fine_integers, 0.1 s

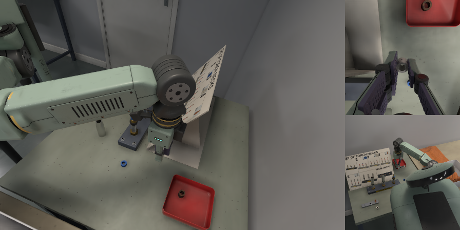R 794 41 110, 0 1 -100, 19 -98 -1, 16. Base. Camera 899 -192 526, -26 65 -71, 86 49 14
79432,4127,10964,-31180,-2965,1,1560,0,0,0

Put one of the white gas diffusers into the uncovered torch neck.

78440,4599,15321,-31217,-3054,-11,1113,-10,-4,0
